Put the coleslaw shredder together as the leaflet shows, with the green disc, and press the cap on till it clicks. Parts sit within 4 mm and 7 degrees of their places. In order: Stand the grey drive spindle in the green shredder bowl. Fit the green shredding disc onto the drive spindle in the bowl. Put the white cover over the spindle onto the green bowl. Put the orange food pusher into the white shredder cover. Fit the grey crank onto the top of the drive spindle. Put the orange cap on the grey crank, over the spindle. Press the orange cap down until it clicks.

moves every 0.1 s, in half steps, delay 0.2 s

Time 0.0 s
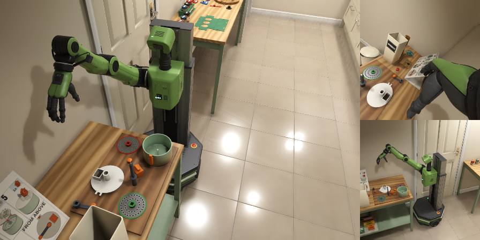C544 R401661427500600500480500402096t515488623i521606624m504606625r487607622e419661502

hold
R500496500
R500490500e500490500
R500478500e500480498
R500468500e500470498
R500460500e500460502
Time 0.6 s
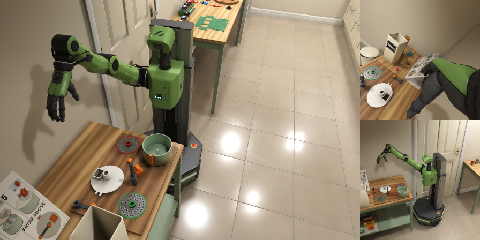C544 R401659427500600500480500402096t515488623i521606624m504606625r487607622e419660503

R500452500e501452506
R500444498e501448508
R500446498e501450504
R500450498e500454502
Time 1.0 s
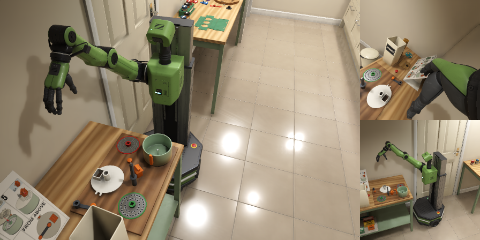C544 R401650427500600499480499402096t515488623i521606624m504606625r487607622e419651503

R500454498e500456500
R500452498e500454502
R500452498e500454502
R500452498e500456500
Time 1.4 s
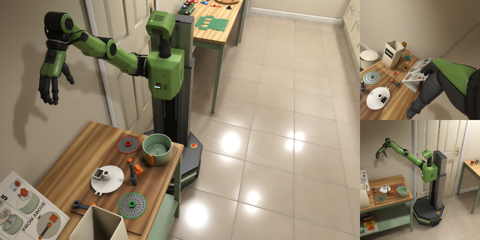C544 R401639427500600499480499402096t515488623i521606624m504606625r487607622e419641503

R500454498e500456500
R499452496e500454502
R500452498e500454502
R500452498e500456500
